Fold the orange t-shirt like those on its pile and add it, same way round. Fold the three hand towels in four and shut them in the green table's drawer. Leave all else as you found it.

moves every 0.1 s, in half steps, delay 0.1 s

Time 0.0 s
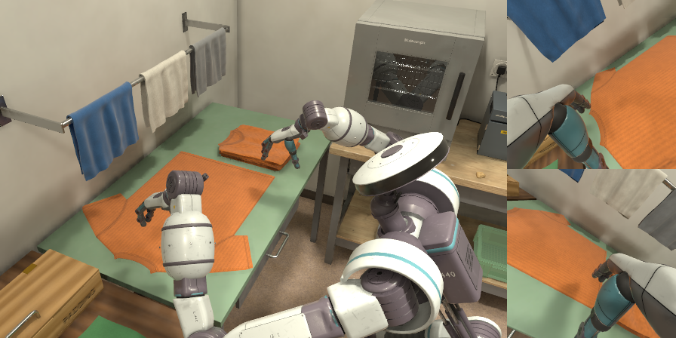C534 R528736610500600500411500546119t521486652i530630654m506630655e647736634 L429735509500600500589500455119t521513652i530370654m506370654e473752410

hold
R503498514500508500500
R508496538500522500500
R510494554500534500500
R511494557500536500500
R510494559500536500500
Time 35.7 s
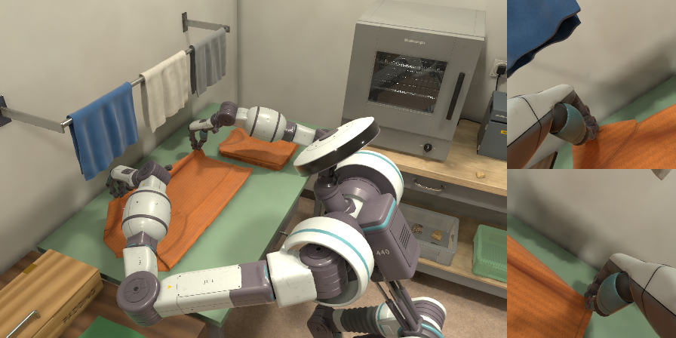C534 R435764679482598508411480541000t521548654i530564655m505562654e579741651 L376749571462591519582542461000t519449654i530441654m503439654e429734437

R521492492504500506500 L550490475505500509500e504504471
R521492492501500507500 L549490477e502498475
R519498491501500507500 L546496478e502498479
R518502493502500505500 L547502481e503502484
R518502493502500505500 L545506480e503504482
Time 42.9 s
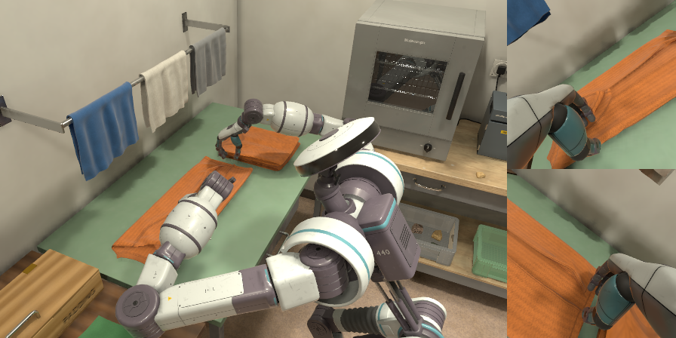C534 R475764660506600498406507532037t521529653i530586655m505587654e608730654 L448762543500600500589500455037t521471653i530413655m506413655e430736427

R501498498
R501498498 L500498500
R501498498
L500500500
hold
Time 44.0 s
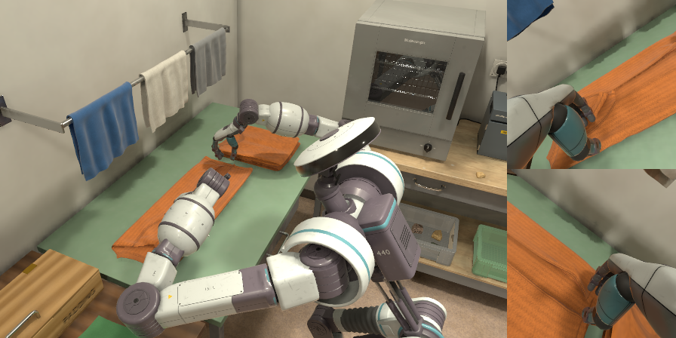C534 R469763657508600497406508532037t521529653i530586655m505587654e603732654 L443763546503600500593497463037t521471653i530413655m506413655e430736429

R451502477500500496500 L456502521498476495500e491462522
R451502477 L457500519500476496500e491456522
R452504480499500497500 L457502519498476495500e490454519
R456510481 L457506519498478495500e491454520
R463518484499500497500 L462514519500478496500e494464519
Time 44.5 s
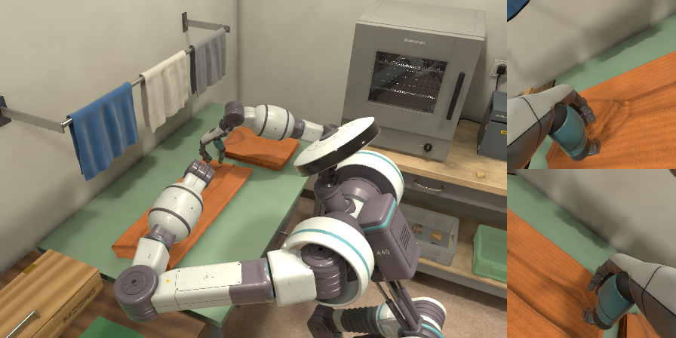C534 R457764651511599496406512532037t521529653i530586655m505587654e587737653 L432764551510600499598490485037t521471653i530413655m506413655e428727436

R473528486 L470524515500480496500e497488516
R482540490501500498500 L479540508500484496500e501512513
R492546494501500498500 L490552504500488496500
R502532494 L506538502
R513512495 L521512502
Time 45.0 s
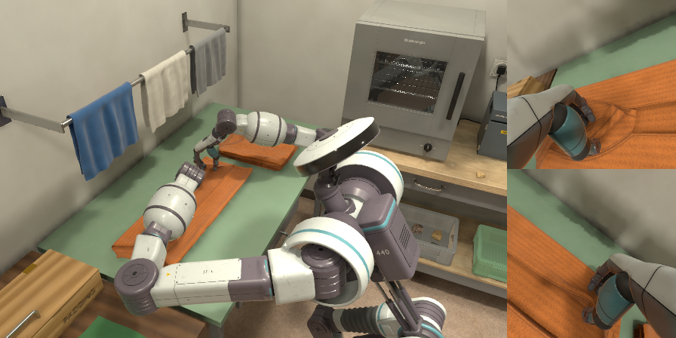C534 R451774649513599496406514532037t521529653i530586655m505587654e580741652 L426773554515599500599485500037t521471653i530413655m506413655e427725440

R519500495 L530498500e499492506
R519498495 L532498501e498482506
R517498496 L530500502i500501500e497478507
R517500496 L528502501500498500500e497478507
R518502494 L529502499e498476510
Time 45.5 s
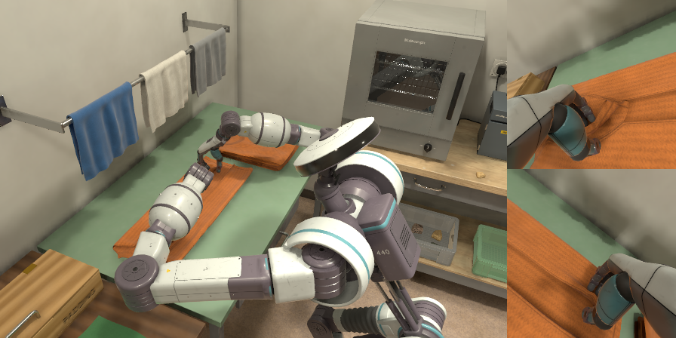C534 R456774647513599496406514532037t521529653i530586655m505587654e584740652 L434774554514599500599486499037t521471653i530414655m506413655e427724441

R518500494 L529498499e498478506
R518500494 L530498500e499480513
R518500494 L530500502e498480510
R518500494 L528502501e498478510
R517500496 L528500501e499474513
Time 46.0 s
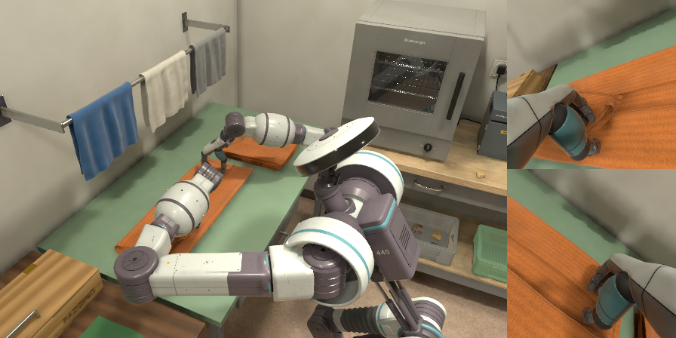C534 R460774646513599496406514532037t521529653i530586655m505587654e589740653 L441774554513599501599487500037t521471653i530414655m506413655e427718444

R518500494 L530500500e499476513
R518500494 L530498502e500478515
R518500494 L529500499i501500500e501488513
R517500496 L528500501e501494513
R517500496 L528500501e501492513
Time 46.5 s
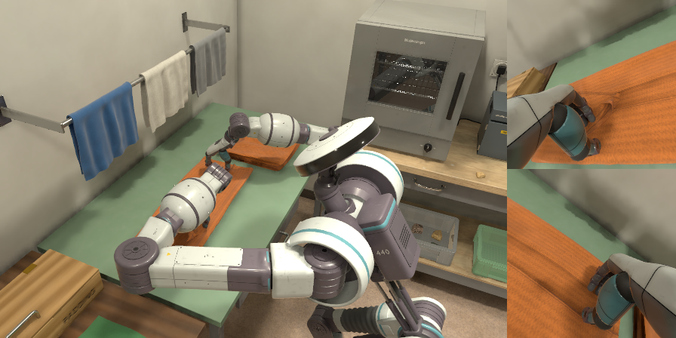C534 R465774644513599496406513532037t521529653i530586655m505587654e594739653 L449773554513599500599486500037t521471653i530414655m506413655e426712447

R517498496 L528498501500502500500e501480513
R516490498499494502500 L523490508498508504500e500460515
R516480503501488503500 L516480513499516506500i499500500m500501500e501458513
R518470508500484504500 L512468518502522510500e502464510
R520466509499480506500 L511464520502528512500
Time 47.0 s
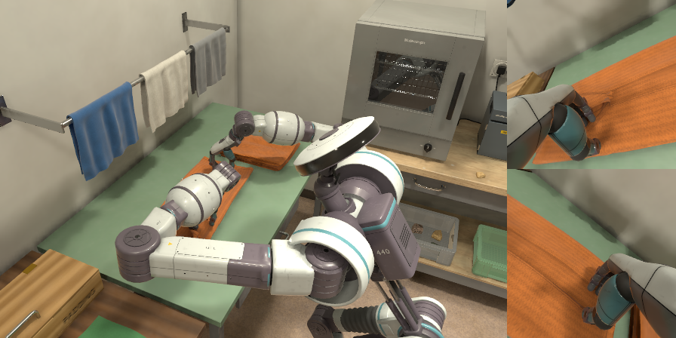C534 R469771644512599497404512527037t521529653i530586655m505587654e599736653 L455771556510599499599490492037t521471653i530414655m506414655e427706451

R522462509501478507500 L514460523503530514500
R522464509501480507500 L514460523503528514500
R515476506500488504500 L509476515501518507500
L503492503501508503500
hold
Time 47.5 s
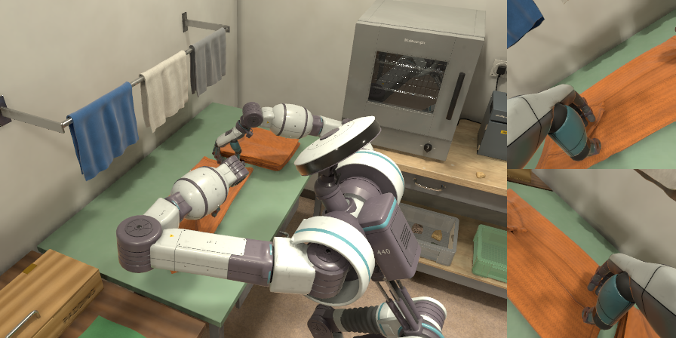C534 R474763646506600500401506512037t521529653i530586655m505587654e607731654 L457762561500600500596500471036t521471653i530414655m506414655e427699453

L498500499
hold
R502500501
R502502501
R501502503
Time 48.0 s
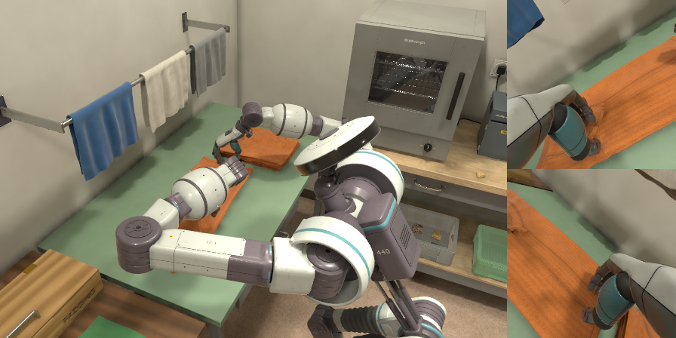C534 R474763646507600499401507512037t521529653i530586655m505587654e607731654 L457762561500600500596500470036t521471653i530414655m506414655e427699452

R501502503
hold
hold
hold
R499496493500512500500t500497500i500503500m500502500 L491498520500512500500t500502501i500497500m500496500
R495494485500522500500 L482496538499524502500e502490505
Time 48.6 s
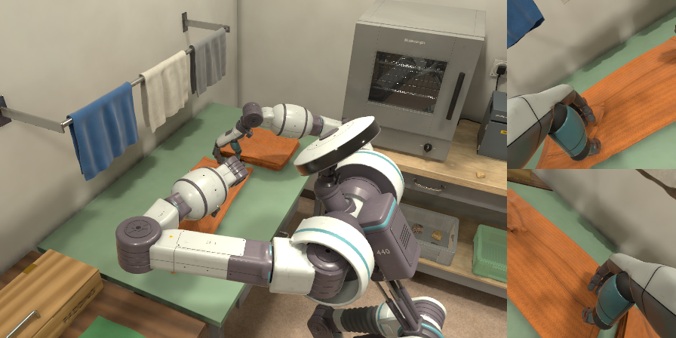C534 R474764647507600499401507512037t521529653i530586655m505587654e607731654 L457762561500600500596500471036t521471653i530414655m506414655e427699452

R495492481502526501500 L477496544498528504500t500502500m500497500
R494492482502528501500 L477494544499528502500
R494492482502528501500 L479496545499530502500
R495492481502528501500 L479496545501530503500
R495492481502528501500 L477496544501528503500e500500504
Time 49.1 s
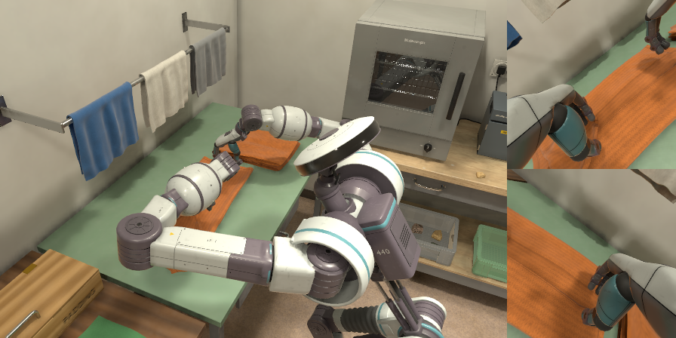C534 R473762642506600498407506535042t521527653i530589655m505589654e605732654 L452761572498600498586501448042t521473653i530411655m506411655e427698454

R495492481502526501500 L477494544501528503500e500498504
R494494482502526501500 L479494545501530503500e500498504
R494492482502528501500 L479494545501530503500e500500504
R495492481502528501500 L477496544501530503500e502502512
R495492481502528501500 L477496544501530503500
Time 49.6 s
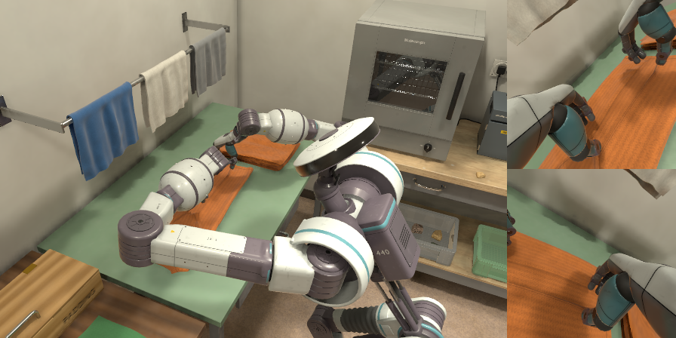C534 R472760638504600498418504558042t521527653i530589655m505589654e598734654 L446760584495600498569502428042t521473653i530411655m506411655e428697456

R495496481501526498500 L477498544499530502500
R494496482501526498500 L477496544501528503500
R494500482502528501500 L479500545501528503500
R496502483502528501500 L479502545501530503500e503504519
R495504481502526501500 L479504545501530503500
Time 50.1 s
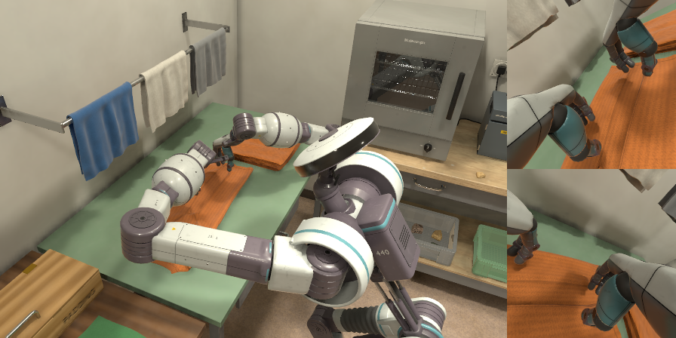C534 R470758633503600498436503577042t521527653i530589655m505589654e589737653 L440759596492600499547503412042t521473653i530411655m506411655e428698461

R495504481503526499500e462496497 L477504544501528503500
R495508481503528499500e462484501 L479508545499528502500
R494506482502528501500e464476502 L477504544499528502500
R495506481500526500500e465478500 L479504543501530503500
R495504481500526500500e463474500 L477502544501530503500
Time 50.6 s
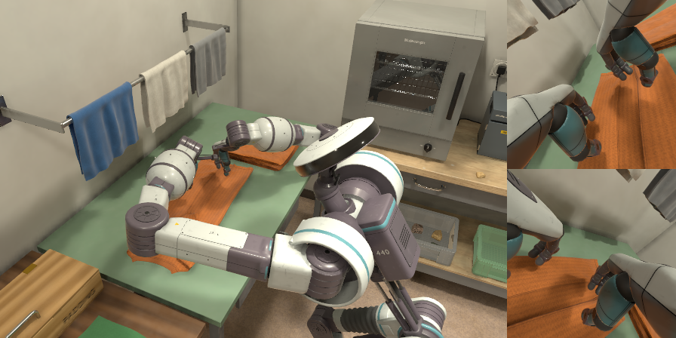C534 R469760628502600499455502589042t521527653i530589655m505589654e580735653 L434760607490599500525502403042t521473653i530411655m506411655e429700469

R497506481500528500500e462478497 L478506543501528503500
R494506482502528501500e460480496 L479508543499528502500
R493506482502526501500e461458499 L479504545499528502500
R495506481500526500500e464432502 L479504545501528503500
R495506481503528499500e462420501 L479504545498528504500
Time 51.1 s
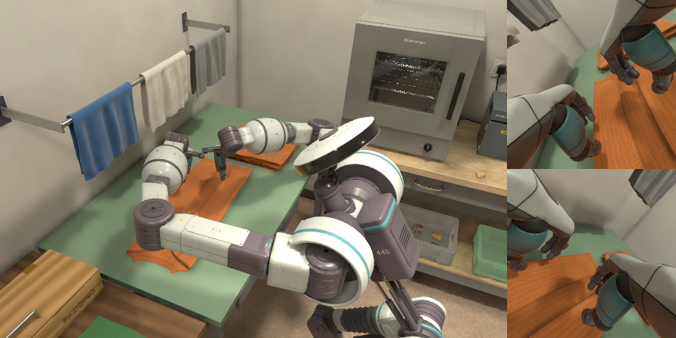C534 R468761623500600499479501598042t521527653i530589655m505589654e571728653 L429761619488599502497502400042t521473653i530411655m506411655e432705479

R496504483503526499500e462426497 L478504541498526504500
R498502490501516498500e478454500 L486504527499516502500
hold
hold
R500496500
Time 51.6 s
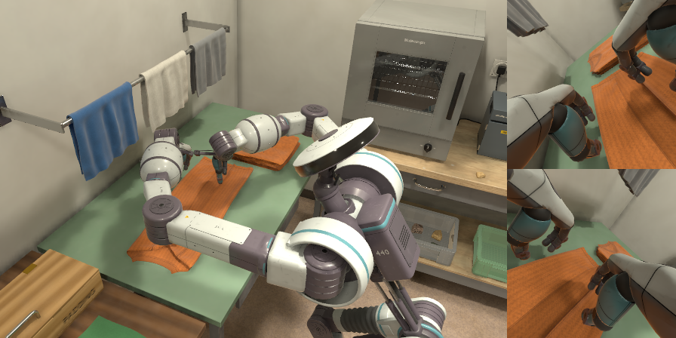C534 R467763620500600500499500600042t521527653i530589655m505589654e564714653 L424763628487599504477501403042t521473653i530411655m506411655e436710489

hold
hold
hold
R498500499 L498502499
hold
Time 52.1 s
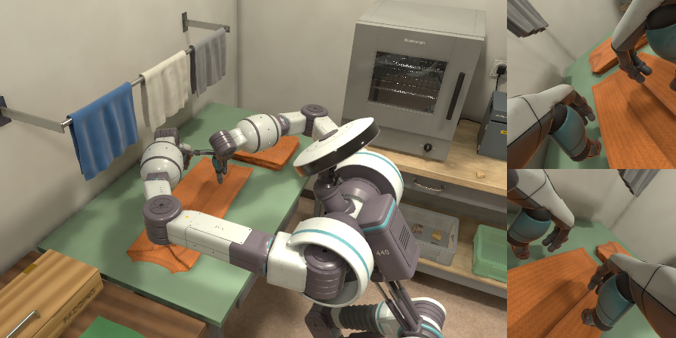C534 R467762620500600500499500600042t521527653i530589655m505589654e564714653 L424762628487599504477501403042t521473653i530411655m506411655e436710489

R498500499
hold
hold
B501498495
B506494481
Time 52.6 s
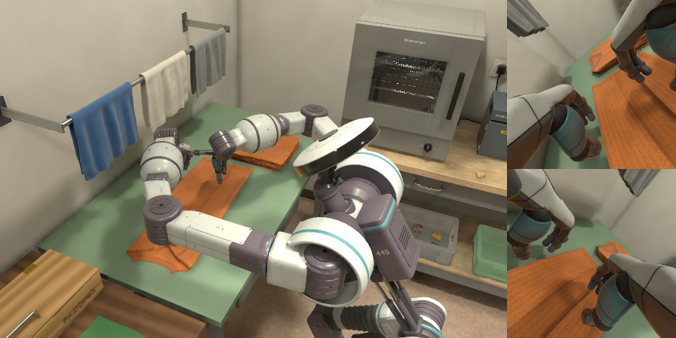C534 R467762619500600500499500600042t521527653i530589655m505589654e563714653 L424762628487599504477501403042t521473653i530411655m506411655e436710489

B511489463
B515485450
B515484449
B513487459
B507493478
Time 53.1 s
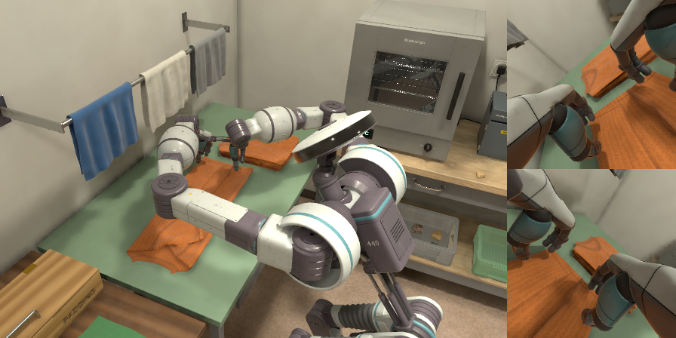C534 R487763646500600499514501599042t521527653i530589655m505589654e584714663 L446763661488599506463501407042t521473653i530411655m506411655e436710517

hold
hold
hold
hold
hold
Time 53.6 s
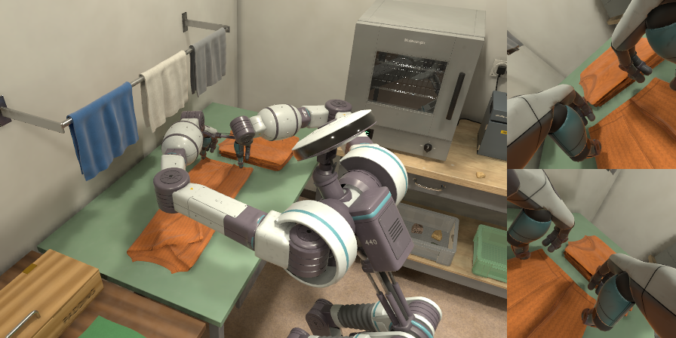C534 R489762648500600500516500599042t521527653i530589655m505589654e591714665 L448762664488599507461501408042t521473653i530411655m506411655e437710525

hold
hold
hold
hold
hold
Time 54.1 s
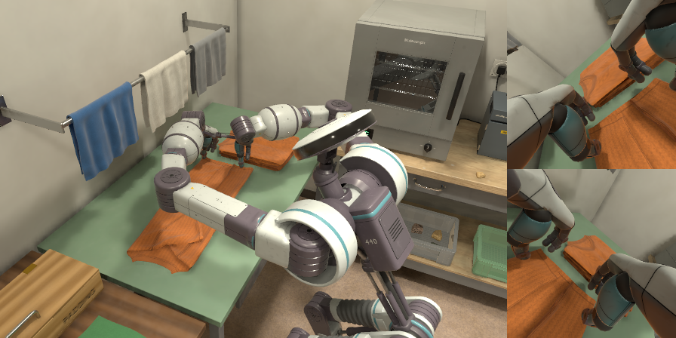C534 R490762649500600500516500599042t521527653i530589655m505589654e591714665 L449762664488599507461501408042t521473653i530411655m506411655e437710526

R499518502500502500500e500492500 L499516502498500495500
R497534501502504501500e496484500 L497532503497500492500
R497542501503504499500e491480501 L494540504496500490500
R499540502e494480499 L494538504496500490500
R499534502502504501500e494478499 L496530505498500490500
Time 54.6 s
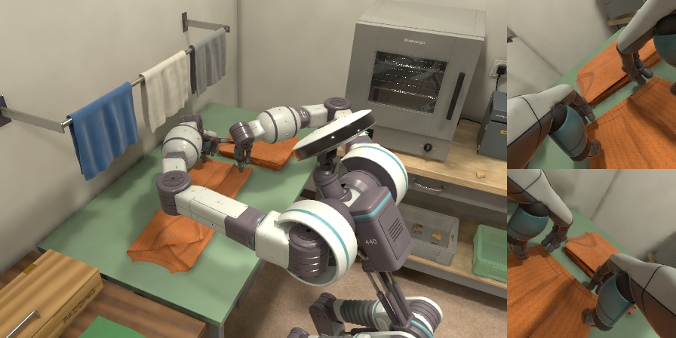C534 R489769649501600501518499598042t521527653i530589655m505589654e590711665 L448769665494600504461501408042t521473653i530411655m506411655e438715527

R500528500e490476498 L498528504499500493500
R501526498e490482498 L499528502498500495500
R499518502500502500500e496484498 L497516503498500495500
R500516500e496488498 L499516502
R500510500e496486498 L499508502501500498500
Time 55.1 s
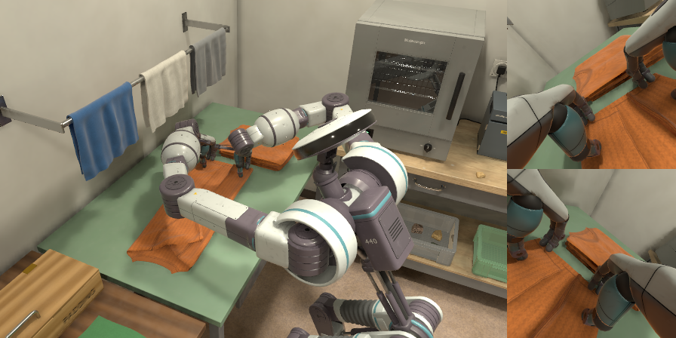C534 R489776649500600502520498598042t521527653i530589655m505589654e588706665 L448775666500600502461502408042t521473653i530411655m506411655e440720530

Re496492500 L500508500
Rm501501500 Lt501500500
L497506501498500499500
R499504502500500500500t500500501 L499504502
Rt500500501
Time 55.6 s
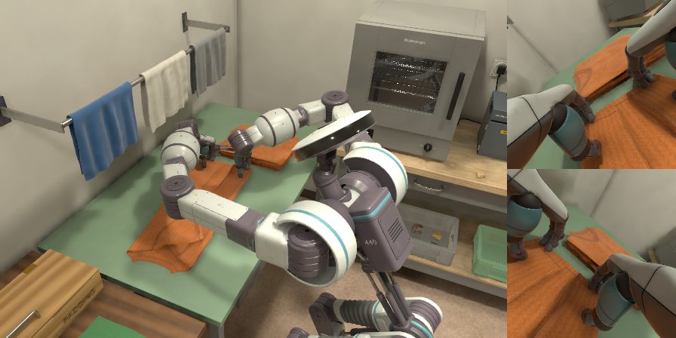C534 R489777649500600502520498598042t521527653i530589655m506589654e587704665 L448776666501600502461502408042t521473653i530411655m506411654e440721530

Rm500501501
R500506500t500502500i500499500m500500501 Lt501499500i500502500m500502500
R499506497t500505500i500495500m500496500 L498506499t500495500i500506500m500505500
R500506496t500506500m500495500 L497506497
R498508495i500495500m500495500e496496498 L496506494i500506500m500505500
R498506495t500505500i500495500m500495500e494486498 L496506494t500496500i500506500m500505500
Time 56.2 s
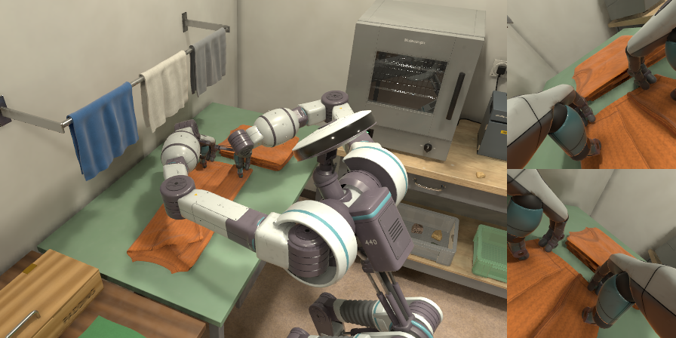C534 R489776649500600502521498598037t521529654i530586655m506587654e587704665 L448776666501600502461502408037t521472653i529414655m506414654e440721530

R500506496t500505500i500495500m500495500e494482498 L496506494t500496500i500506500m500505500
R500508496t500505500i500495500m500495500e490488498 L496508494t500496500i500506500m500505500
R498506495t500505500i500495500m499496500e492492499 L495506496t500496500i500506499m500505500
R498506495t500506500i500495500m500496500 L497506497t500496500i500507499m500505500
R499506497t500505500i500495500m500496500 L495506496i500506500m500505500
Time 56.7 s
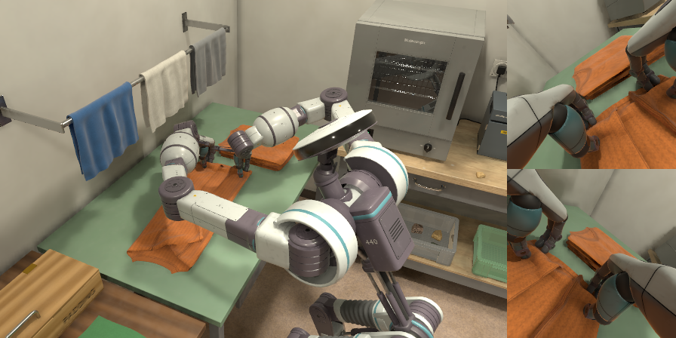C534 R489777647500600502521498598023t521536654i530579655m506580654e585701664 L447776664501600502461502408023t521465653i529422655m506421654e439721528

R500506496t500506500i500494500m500496501 L496506494t500496500m500505500
R499506493t500506500i500494500m500496501 L496506494t500496500i500505500m500505500
Rt500506499i500494499m500495500 L496506494t500496500i500507499m500505500
R498508495t500507499i500493499m500494499 L495506496t500496500i500507499m500505500
R498508495t500507499i500493499m500494499 L495506496t500496500i500507499m500505500
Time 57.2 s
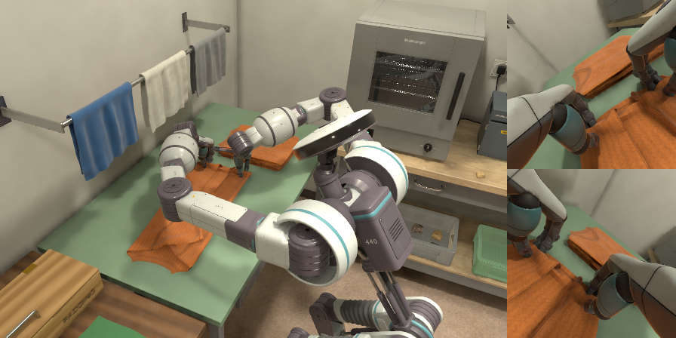C534 R489776646500600502521498598009t521543654i530573655m506574655e585700664 L447776663501600502461502408011t521460653i529429655m506429654e438721527

R497506492m500495500e492494499 L496506494t500495500i500506500m500505500
Rt500501499i500499499m500498500e491484496 L496506494t500494500i500506500m500506500
R498508495t501516495i499489496m500495498 L495506496t500493500i500501499m500506500
Rt503530488i499481492m501491495 Lt501490497i500509497m501504498
Rt504539483i498474489m501487494 Lt503476491i499518493m501508495
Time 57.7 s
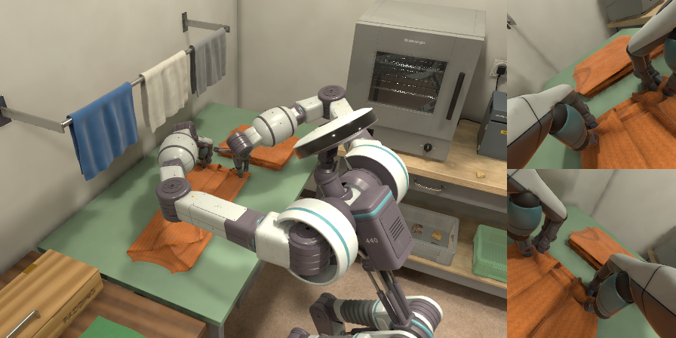C534 R488776645500600502521498598005t522545654i530569655m506570655e583698664 L446775661501600502461502408003t521458654i530434656m505435656e438720525

Lt505464485i498528489m501513493
Lt505460483i498528487m501514493
hold
Lt505459482
hold
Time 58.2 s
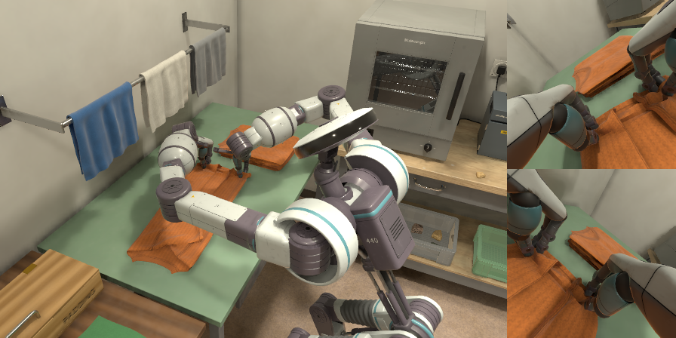C534 R488776644500600502521498598001t522547654i533567655m506569655e583698664 L446776661501600502461502408000t521457654i530437655m506437655e438721526

Rt504538482 Lm501513493
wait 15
R498478495e493466495 L497478492504500506500
R495450487 L496450483506500511500
R492430477e488422486 L495428476507500514500
R494428473501500498500e483424484 L496426472509500515500
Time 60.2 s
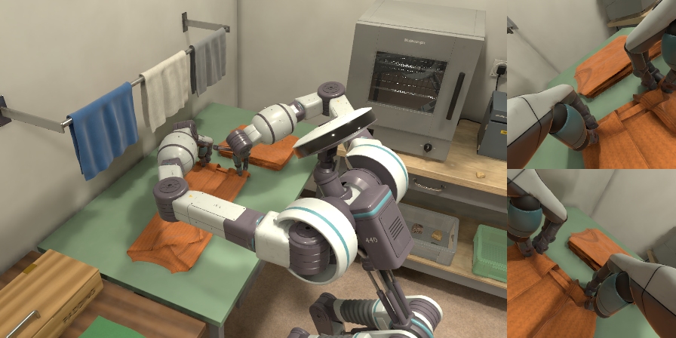C534 R487772643500600502521498598001t522547654i533567655m506569655e582693663 L445771660497600504461502408000t521457654i530437655m507437655e436717522

R492428473e483438484 L495428472510500513500
R492436473 L491436470508500512500
R488436471 L489440469
R487434469500498500500 L488436467e485462463
R488438462 L488436462500498500500e486462466
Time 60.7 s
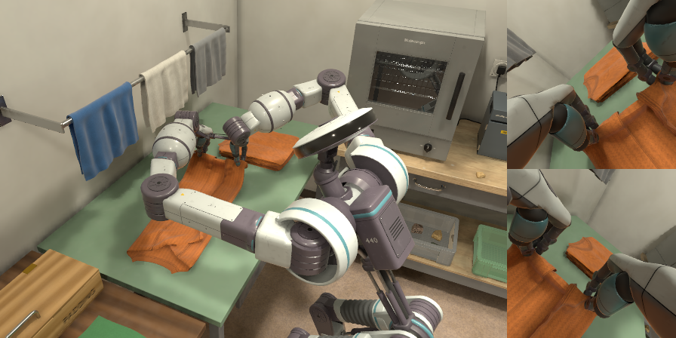C534 R485753636500600503521497598001t522547654i533567655m506569655e579678659 L443753652486598511461505408000t521457654i530437655m507437655e430707511

R487438460 L487436460e486468461
R487442460501500498500e474440474 L486442457501500498500e486474461
R485444459e473430467 L484446456
R485446454e471446470 L483446454
R486454455e473466478 L484452456
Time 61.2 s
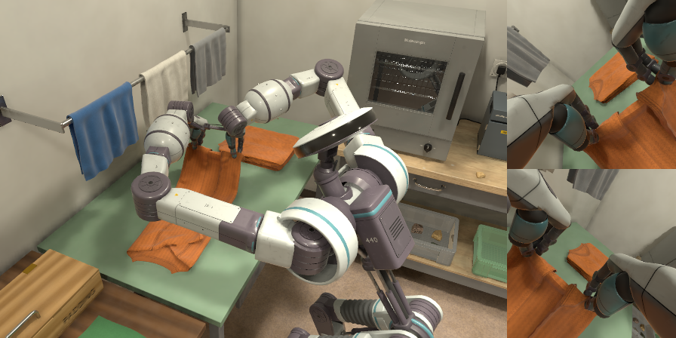C534 R481737626500600503520497598001t522547654i533567655m506569655e573665654 L440736642486598512461506408000t521457654i530437655m507437655e426698501

R489470474e482480486 L489468474
hold
hold
hold
hold
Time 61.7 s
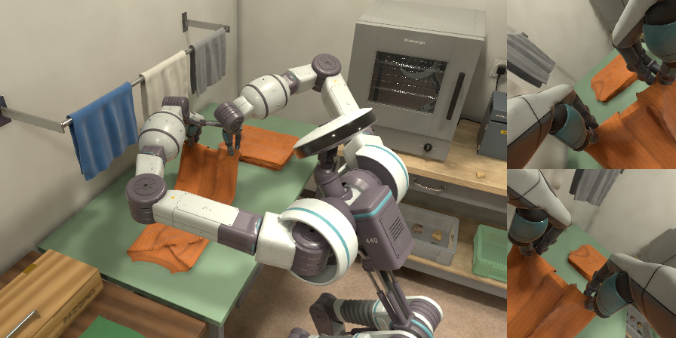C534 R479731619501600503520497598001t522547654i533567655m506569655e569660650 L438730636486598512461505408000t521457654i530437655m507437655e424696496

L499498497
R502498496 L499498497
R502498496 L499498497
hold
hold
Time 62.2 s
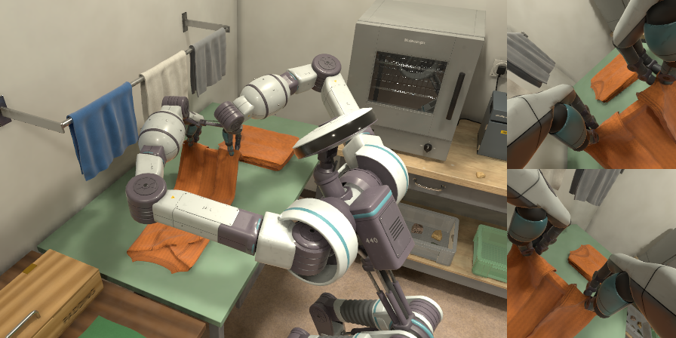C534 R480730619501600503520497598001t522547654i533567655m506569655e569660650 L437730635486598512461505408000t521457654i530437655m507437655e424695495

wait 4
R492482479500498500500 L492482479501500498500
R486464457 L484464456500500496500
R480456444 L479454443498498495500
R481460442503500499500 L479458441498500495500e491486455
R482466445 L480464444499500493500e492484453
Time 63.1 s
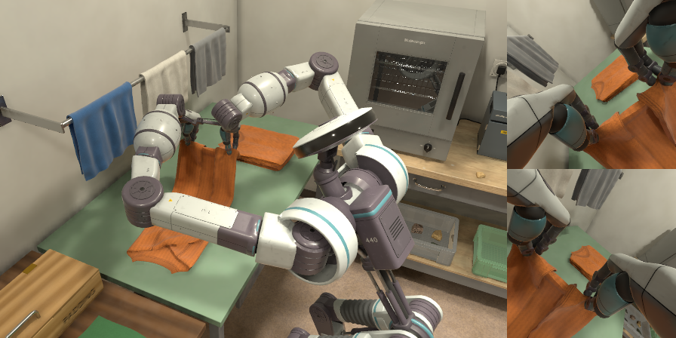C534 R477725612500600503519497598001t522547654i533567655m506569655e564657647 L435724628488599511462506408000t521457654i530437655m507437655e423694489

R481470446 L479470443498500495500
R479474443 L477472442498500495500
R479480441 L477476440497500492500
R480482439 L478480439
R479484441500498500500e460480461 L478484439496500494500e496498448
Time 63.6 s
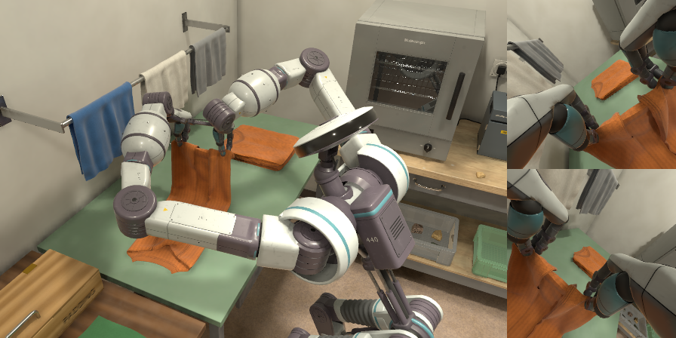C534 R472717597501600504519496598000t522547654i533567655m506569655e553651639 L429716613494599510463507408000t521457654i530437655m507437655e420693476

R480488439e463468454 L478488439496500494500e496498448
R480490439e468452443 L478490439496498494500e498504449
R480496439e465460444 L476494438498498495500e496508448
R480500439e460478450 L476502438499500493500e497510446
R479506441 L476506440497500492500
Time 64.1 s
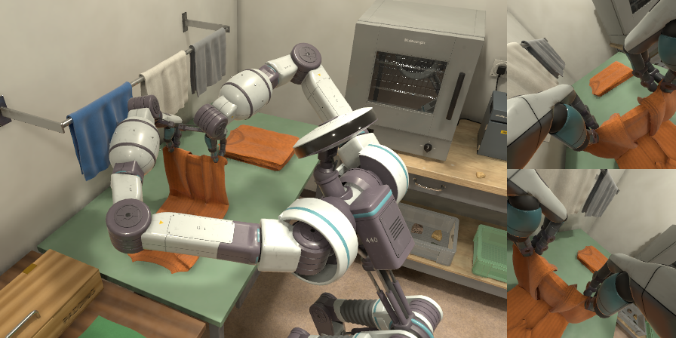C534 R466714580501600505518495598000t522547654i533567655m506569655e543642626 L424713596498600508464507407000t521457654i530437655m507437655e419694462

R477508440500498500500 L477510440
R479514441 L479512441499500497500
R480516439 L480516439
R479520441 L480522439e506510446
R480526444 L479524441
